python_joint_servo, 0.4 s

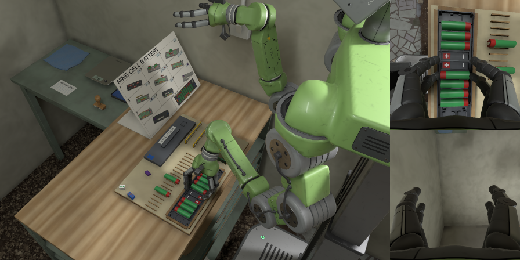R joints -4 -6 58 109 147 98 61, 612 -182 549, 98 0 -18, 0 100 0, 126, tips 18 -74 147, 18 74 147, -18 74 147, -18 -74 147. L joints -31 -24 43 81 102 138 -28, 392 137 49, 6 42 -90, 100 0 7, 58, tips 18 37 147, 18 -37 147, -18 -38 147, -18 38 147. Torso joints 814. Base. Camera 51 703 1120, 35 -57 -75, -85 -52 0
right.servo_j([-0.062, -0.101, 1.018, 1.906, 2.560, 1.702, 1.070])
right.gripper.move(0.126)
right.move_thumb(0.018, -0.074, 0.147)
right.move_index(0.018, 0.074, 0.147)
right.move_middle(-0.018, 0.074, 0.147)
right.move_ring(-0.018, -0.074, 0.147)
left.servo_j([-0.533, -0.419, 0.753, 1.418, 1.784, 2.415, -0.481])
left.gripper.move(0.058)
left.move_thumb(0.018, 0.037, 0.147)
left.move_index(0.018, -0.037, 0.147)
left.move_middle(-0.018, -0.038, 0.147)
left.move_ring(-0.018, 0.038, 0.147)
torso.move(0.814)
base.move(0.000, 0.000, 0.000)

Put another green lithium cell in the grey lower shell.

left.servo_j([-0.504, -0.380, 0.783, 1.331, 1.763, 2.478, -0.568])
left.gripper.move(0.072)
left.move_thumb(0.018, 0.044, 0.147)
left.move_index(0.018, -0.044, 0.147)
left.move_middle(-0.018, -0.037, 0.146)
left.move_ring(-0.018, 0.038, 0.146)
